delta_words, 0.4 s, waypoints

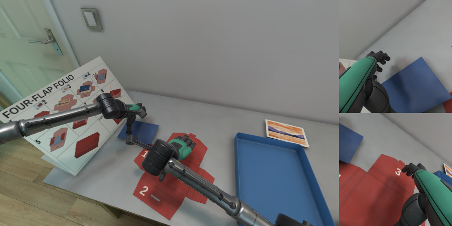R 10 505 273, -1 100 0, 49 1 87, 96, tips 15 -36 107, 21 130 107, 4 130 108, -13 130 104, -31 125 84. L -148 499 440, 1 100 -1, -25 -1 -97, 96, tips 14 33 110, 21 -126 110, 4 -126 111, -14 -113 113, -29 -95 105. Base. Head 4 38. Camera 1317, -1 70 72, 100 1 0

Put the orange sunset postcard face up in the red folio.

R right 9 up 9 away 3t500505505i500494505m500495505r500495505l501496504 L up 1 away 1 tipaway 0t501497501i500502502m500501502r501487495l501477487 B500500500
